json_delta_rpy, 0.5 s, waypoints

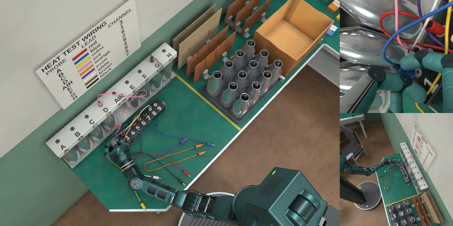R 705 -25 84, 84 -35 -40, -36 19 -91, 22, tips 0 30 106, 13 8 136, -11 6 136. Base. Camera 231 223 1505, 21 -33 -92, -84 -54 1

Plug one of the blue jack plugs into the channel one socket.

{"arm": {"position": {"x": -23.9, "y": 3.1, "z": 0.2}, "rotation": {"roll": -0.1, "pitch": -0.1, "yaw": 0.0}, "grip": 0.05, "thumb": {"thumb_x": 0.0, "thumb_y": 0.0, "thumb_z": -0.5}, "index": {"index_x": -9.5, "index_y": -5.3, "index_z": -6.5}, "middle": {"middle_x": 10.4, "middle_y": -5.9, "middle_z": -8.4}}, "base": {"forward": 23.8, "left": 0.0, "turn_left": -0.1}}
